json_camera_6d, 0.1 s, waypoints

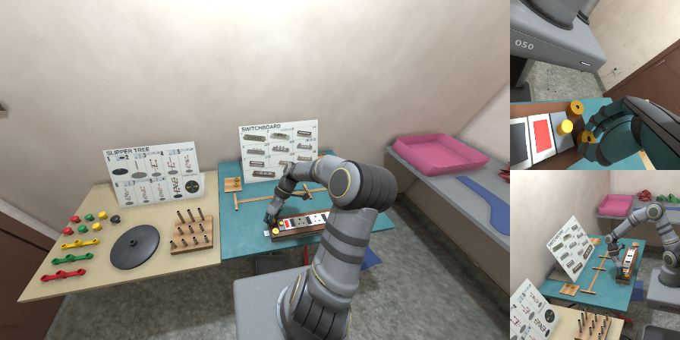R 74 201 695, 0 72 69, -73 47 -49, 16, tips 14 25 104, 21 53 106, 5 55 105. Base. Head -10 44. Camera 696, 0 -72 -69
{"arm": {"position": [0.074, 0.201, 0.695], "rotation": [0.679, 0.507, -0.532, -0.734, 0.469, -0.491], "gripper": 0.016, "thumb": [0.014, 0.025, 0.104], "index": [0.021, 0.053, 0.106], "middle": [0.005, 0.055, 0.105]}, "base": [0.000, 0.000, 0.000], "head": [-0.173, 0.766]}

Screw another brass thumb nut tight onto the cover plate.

{"arm": {"position": [0.073, 0.201, 0.696], "rotation": [0.338, 0.651, -0.680, -0.941, 0.232, -0.245], "gripper": 0.002, "thumb": [0.014, 0.041, 0.099], "index": [0.019, 0.047, 0.103], "middle": [0.005, 0.046, 0.102]}, "base": [0.000, 0.000, 0.000], "head": [-0.164, 0.770]}
